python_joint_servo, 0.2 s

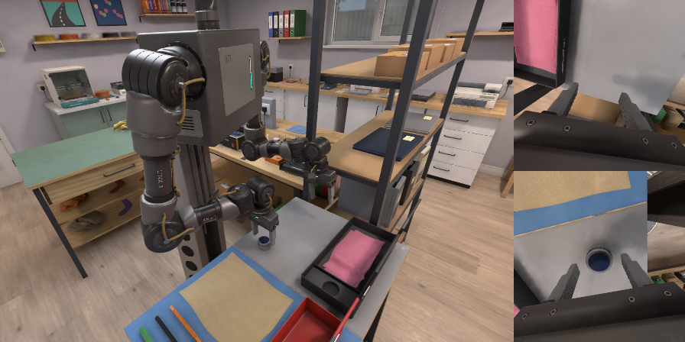R joints -11 11 -49 113 -9 -95 -9, 211 -59 51, 2 3 -100, -93 37 -1, 72. L joints -6 2 -18 116 -2 -100 89, 379 155 115, 16 -5 -99, -92 36 -16, 70. Torso joints 941. Base. Camera 463 -688 706, -34 80 -49, 93 37 -4
right.servo_j([-0.189, 0.198, -0.864, 1.964, -0.163, -1.659, -0.152])
right.gripper.move(0.072)
left.servo_j([-0.103, 0.030, -0.316, 2.019, -0.042, -1.747, 1.555])
left.gripper.move(0.070)
torso.move(0.941)
base.move(0.000, 0.000, 0.000)

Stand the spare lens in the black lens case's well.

right.servo_j([-0.173, 0.190, -0.872, 1.898, -0.163, -1.636, -0.144])
left.servo_j([-0.103, 0.031, -0.318, 2.020, -0.043, -1.747, 1.558])
